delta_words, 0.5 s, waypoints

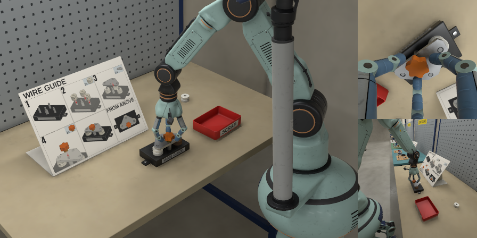R -41 958 1417, -1 100 0, -90 0 43, 45, tips 0 -30 146, 26 15 146, -27 15 147. Base. Camera 1046, 0 53 85, 100 1 0

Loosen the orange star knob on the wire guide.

R up 1 cw 64 open 1t500500500i500500500m500500500 B499500500
